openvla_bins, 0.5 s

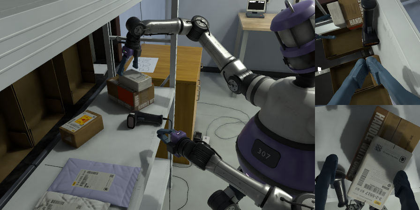R -141 -171 1169, -23 77 59, 55 -40 74, 100. L 15 111 950, -61 -27 75, 11 91 41, 0. Camera 676, -1 -85 -53

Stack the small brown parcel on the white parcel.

106 146 97 125 58 115 255 128 128 128 128 128 128 0
